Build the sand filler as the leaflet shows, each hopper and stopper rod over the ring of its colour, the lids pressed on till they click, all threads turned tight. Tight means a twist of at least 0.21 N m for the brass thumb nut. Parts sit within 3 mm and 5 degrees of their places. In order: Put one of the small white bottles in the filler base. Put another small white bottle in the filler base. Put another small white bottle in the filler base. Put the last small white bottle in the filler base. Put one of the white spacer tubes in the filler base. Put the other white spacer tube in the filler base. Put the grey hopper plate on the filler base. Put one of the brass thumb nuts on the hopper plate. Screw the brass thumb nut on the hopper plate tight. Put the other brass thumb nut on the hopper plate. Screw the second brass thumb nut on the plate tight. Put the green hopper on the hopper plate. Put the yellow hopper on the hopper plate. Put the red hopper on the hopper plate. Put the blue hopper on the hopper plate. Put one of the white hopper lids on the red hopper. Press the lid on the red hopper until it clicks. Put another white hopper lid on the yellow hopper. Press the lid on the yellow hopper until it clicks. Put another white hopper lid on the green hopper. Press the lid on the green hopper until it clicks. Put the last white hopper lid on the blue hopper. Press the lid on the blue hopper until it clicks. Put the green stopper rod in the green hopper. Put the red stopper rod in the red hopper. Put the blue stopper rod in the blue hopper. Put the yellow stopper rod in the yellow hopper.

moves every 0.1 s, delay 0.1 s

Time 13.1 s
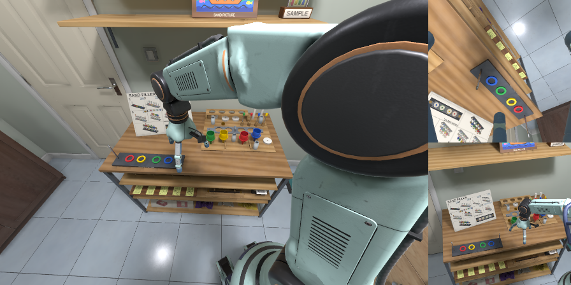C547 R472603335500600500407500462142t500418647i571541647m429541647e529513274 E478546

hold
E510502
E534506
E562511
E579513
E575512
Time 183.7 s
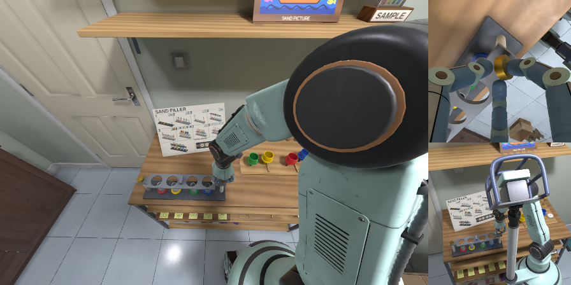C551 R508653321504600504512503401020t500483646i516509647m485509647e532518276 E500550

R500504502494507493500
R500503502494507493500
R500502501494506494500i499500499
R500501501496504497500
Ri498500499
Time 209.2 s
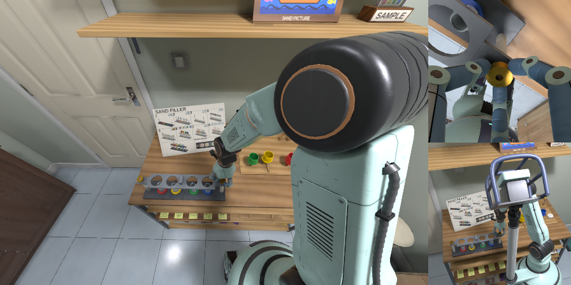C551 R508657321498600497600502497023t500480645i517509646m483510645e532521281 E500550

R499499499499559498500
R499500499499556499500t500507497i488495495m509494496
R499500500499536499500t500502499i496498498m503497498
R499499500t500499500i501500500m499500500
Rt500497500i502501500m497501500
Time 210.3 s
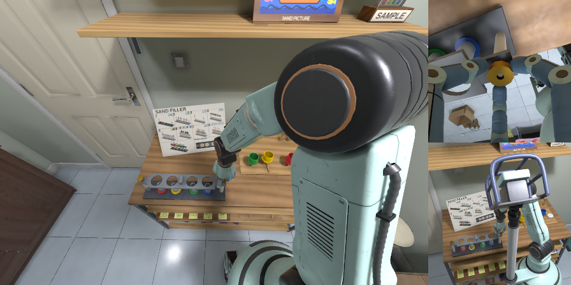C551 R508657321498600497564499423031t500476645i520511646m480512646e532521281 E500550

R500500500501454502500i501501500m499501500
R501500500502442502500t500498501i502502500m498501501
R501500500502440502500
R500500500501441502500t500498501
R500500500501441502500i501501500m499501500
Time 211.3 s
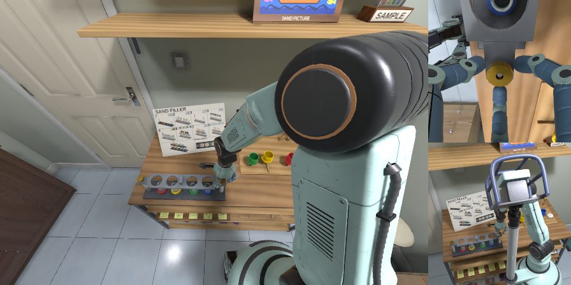C551 R508657321498600497542503591037t500474646i523513646m477513646e532521281 E500550

R500500500502440502500
R500500500501441502500
R500500500501440502500
R500500500501440502500
R500500500502440501500
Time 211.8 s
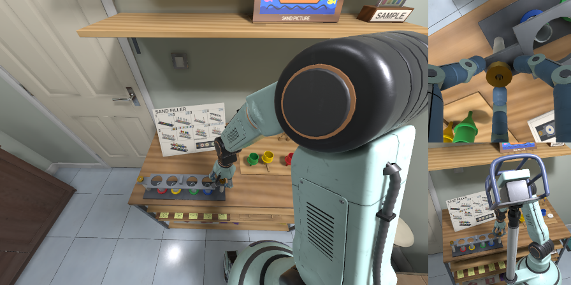C551 R508657321497600497437500578037t500474646i523513646m477513646e532521281 E500550

R500500500502441501500
R500500500501441502500
R500500500501440502500
R500500500502440502500
R500500500502440502500
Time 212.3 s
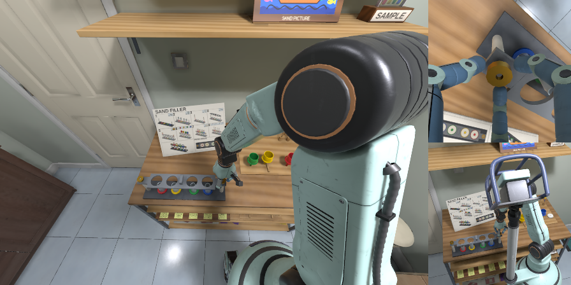C551 R508657321497600497403497478037t500474646i523513646m477513646e532521281 E500550

R500500500502441501500
R500500500501440501500
R500500500501440502500
R500500500501441502500
R500500500502446502500
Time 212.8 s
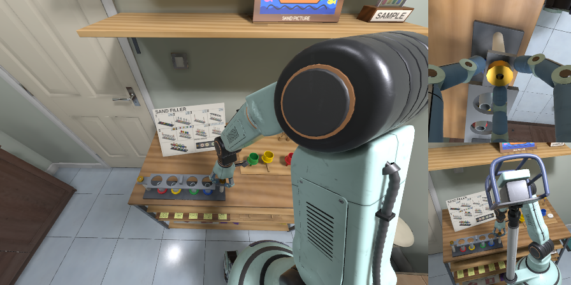C551 R508657321497600497477496403037t500474646i523513646m477513646e532521281 E500550

R500500500501466501500
R500500500501487500500
R500500500500498500500
hold
hold
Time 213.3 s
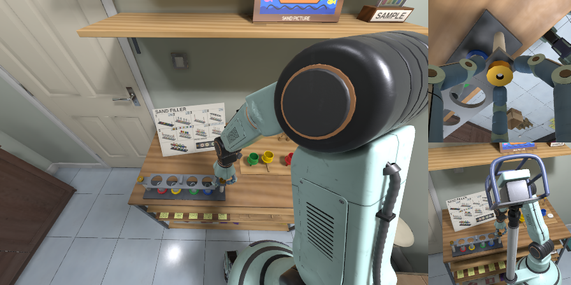C551 R508657321498600497519498402037t500474646i523513646m477513646e532521281 E500550

hold
Rt500505500i496497500m505497500
Ri497498500m503498500
Rt500504499i495497498m506496498
Rt500504500i497498500m503498500
Rt500504500i497498500m503498500
Rt500500501i500500501m500499500
Rt500504498i494497497m507496497
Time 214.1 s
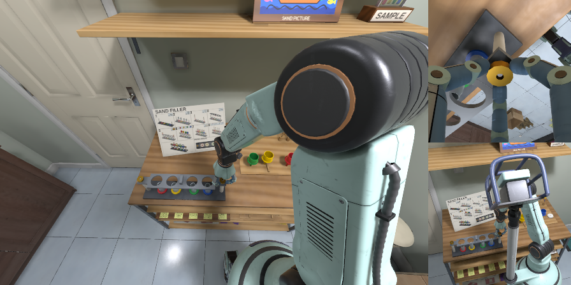C551 R508657321498600497519498402026t500479647i519511646m482511647e532521281 E500550

Rt500509495i488493493m513493493
R501500500500504500500t500512494i485492492m515492492
R501499500500524499500
R500499500499547499500i487493493
R500499500499557499500
R501499500498560498500
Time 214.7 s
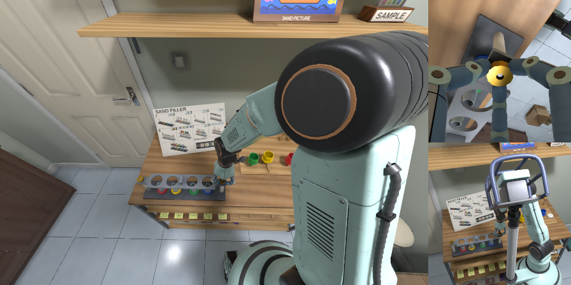C551 R509657321497600497483497401023t500480646i517510645m483509645e532521281 E500550

R500499499498560498500
R500499499498559498500
R501499499498559498500
R500499499498559498500
R500499499499560498500
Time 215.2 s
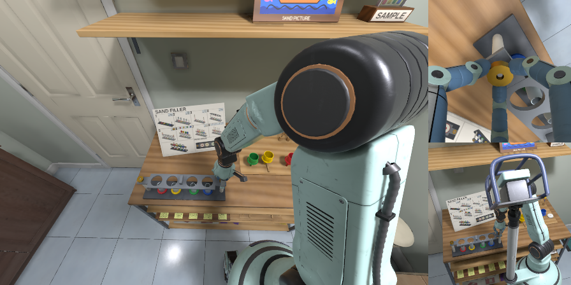C551 R509657321498600497404497471023t500480646i517510645m483509645e532521281 E500550

R500499499499560498500
R500499499498559499500
R500499499498559499500
R500499499498559498500
R499499499498560498500
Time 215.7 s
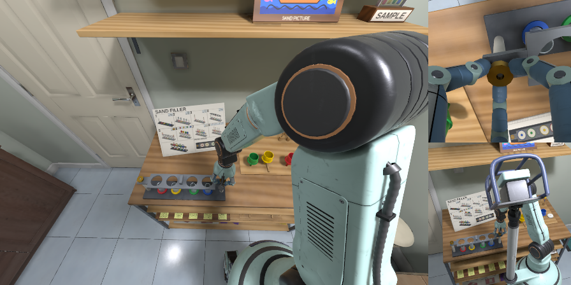C551 R509657321497600497432500573023t500480646i518510645m484510645e532521281 E500550

R499499500498559499500
R499499500499559499500
R499499500499560498500
R499499500498560498500
R499499500498559499500
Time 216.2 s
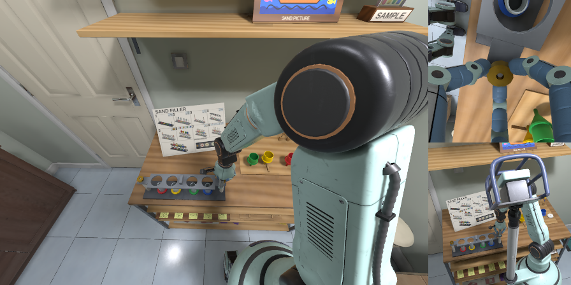C551 R509657321498600497537503593023t500480646i518510645m484510645e532521281 E500550

R499499500499559499500
R500499500499559498500
R500499501499559498500
R500499501499560499500
R500499501499559499500
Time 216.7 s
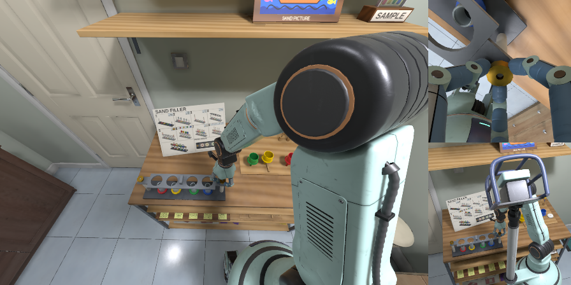C551 R509657321498600497600502497023t500480646i518509645m484509645e532521281 E500550

R500499501498559498500
R500499500498555498500t500508496i489495495m510495495
R500499500499535499500t500503499i496498499m504498499
R501499500500513500500t500499500i501500500m499500500
Rt500497500i503501500m497501500
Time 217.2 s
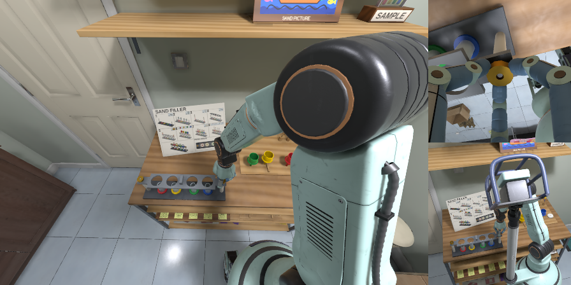C551 R508657321498600497564499423024t500480646i518510645m483510646e532521281 E500550

R500500500t500497500i503502500m497501500
hold
Rt500498500i501501500m499501500
Rt500498500i501501500m498502500
R500500500500496500500t500498500
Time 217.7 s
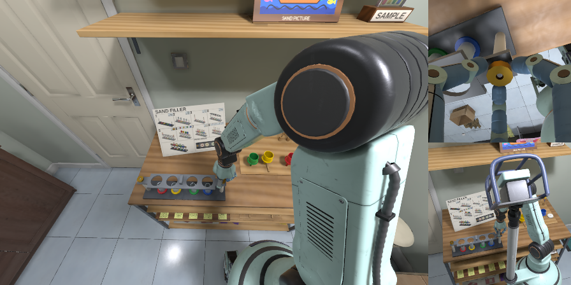C551 R508657321497600497562499422032t500476646i521511646m480511646e532521281 E500550

R500500500501475501500i502502501m498502501
R500500500501453501500
R500500500501443501500
R500500500501441502500m499500500
R500500500501441502500
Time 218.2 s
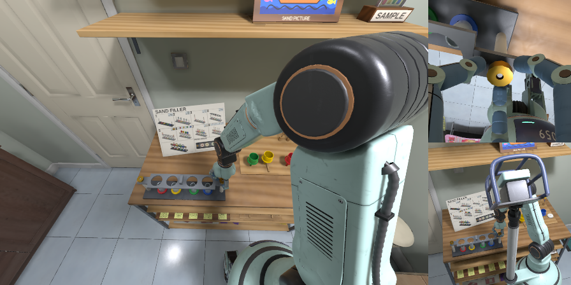C551 R508657321498600497598501480036t500474646i523513646m478513647e532521281 E500550

R500500500502441502500t500499500
R500500500502441502500
R500500500501441502500
R500500500501441502500
R500500500501441502500
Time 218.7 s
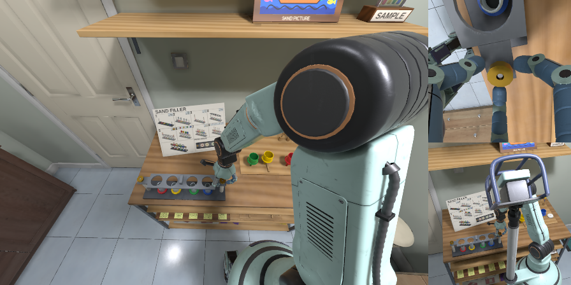C551 R508657321498600497561504579037t500473646i523513646m477513647e532521281 E500550

R500500500502441502500
R500500500502442502500
R500500500501440502500
R500500500501441501500
R500500501502441501500
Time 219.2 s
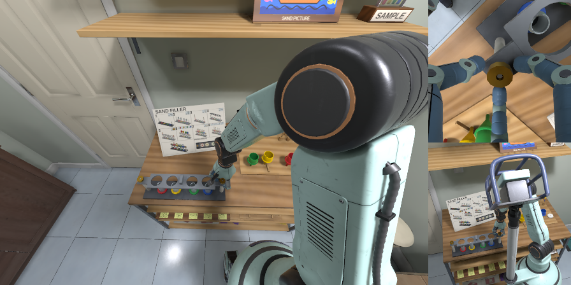C551 R508657321497600497456502590037t500473646i523513646m477513647e532521281 E500550

R500500500502440502500
R500500500501440502500
R500500500501440502500
R500500500502441502500
R500500500502441502500
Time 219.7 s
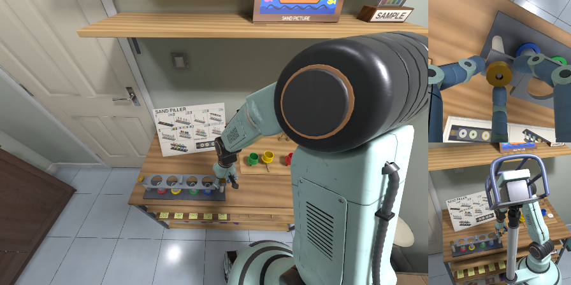C551 R508657321497600497400497500037t500473646i523513646m477513647e532521281 E500550

R500500500502441501500
R500500500502440501500
R500500500501441502500
R500500500501440502500
R500500500502441502500
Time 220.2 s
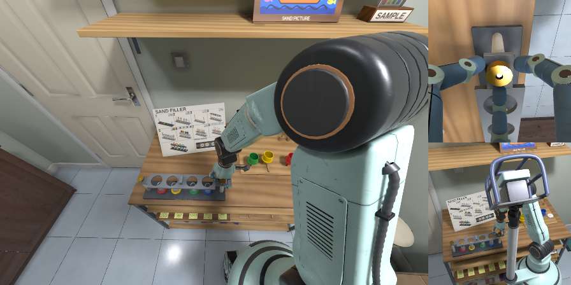C551 R508657321497600497456496410037t500473646i523513646m477513647e532521281 E500550

R500500500502445501500
R500500500501465501500
R500500500500488501500
R500500500500498500500
hold
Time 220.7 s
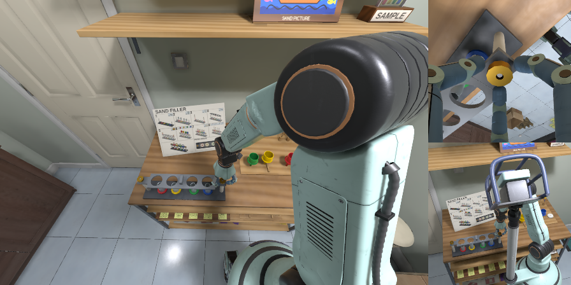C551 R508657321497600497519498402037t500473646i523513646m477513647e532521281 E500550

R500500500
Rt500505500i495497500m505497500
Rt500511500i490494500m510494500
Rt500511500
Rt500502499i496498498m504498498
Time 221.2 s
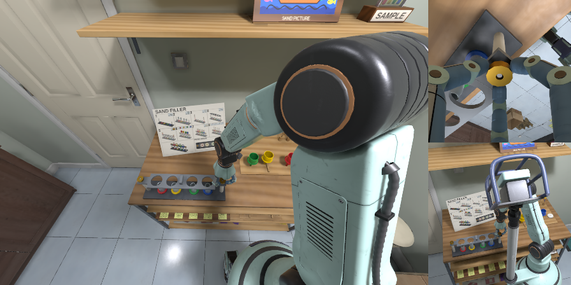C551 R508657321498600497519498402025t500480647i518510648m482510648e532521281 E500550

R500500500t500505496i491495494m509495494
Rt500510494i485491490m515491490
R500500500500504500500
R500499500500525499500
R500499501499547499500i486492493
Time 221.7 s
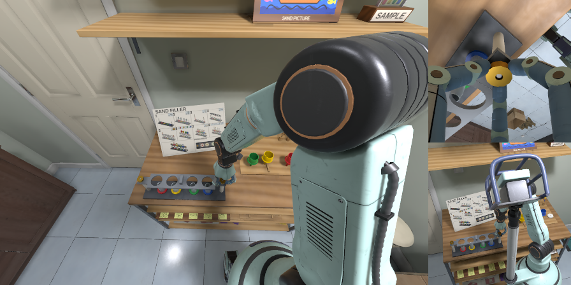C551 R509658321498600497511498401023t500480646i517510646m483510646e532521281 E500550

R500499501498557499500
R500499500498559498500m513491493
R500499500498560498500
R501499500499560498500
R501499500499559498500
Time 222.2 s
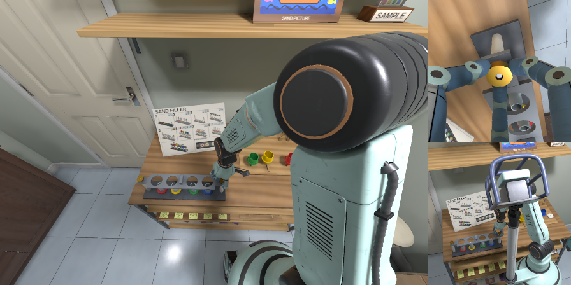C551 R508658321497600497418496442023t500480645i517510646m483510646e532521281 E500550

R500499500498559498500
R501499500498560498500
R501499500498559498500
R500499499499560499500
R500499499499560499500
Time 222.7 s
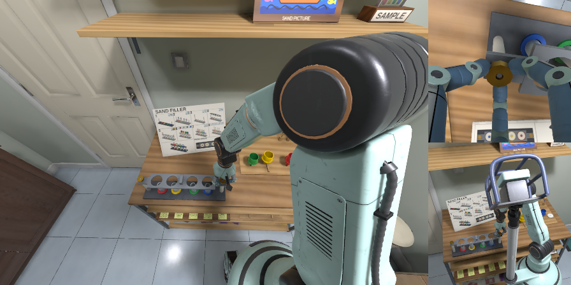C551 R509658321498600497412499547023t500480646i517510646m484510646e532521281 E500550

R500499499498559498500
R500499499498560498500
R500499499498560499500
R500499499498560499500
R500499499498561498500
